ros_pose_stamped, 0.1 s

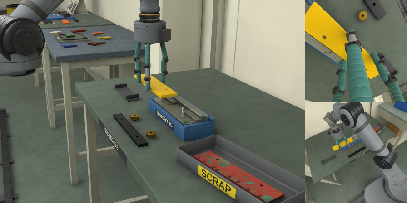R 619 127 111, 0 0 -100, -100 0 0, 77. Base. Camera 181 -938 467, 36 86 -35, 92 -39 0
pose: {position: {x: 0.6193, y: 0.1266, z: 0.1108}, orientation: {x: -0.706, y: 0.708, z: 0.000, w: 0.003}}
gripper: {position: 0.0771}
base: {forward: 0.0000, left: 0.0000, turn_left: 0.000}

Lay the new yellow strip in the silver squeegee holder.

pose: {position: {x: 0.6248, y: 0.0722, z: 0.1120}, orientation: {x: -0.706, y: 0.708, z: -0.001, w: 0.002}}
gripper: {position: 0.0682}
base: {forward: 0.0000, left: -0.0001, turn_left: 0.000}
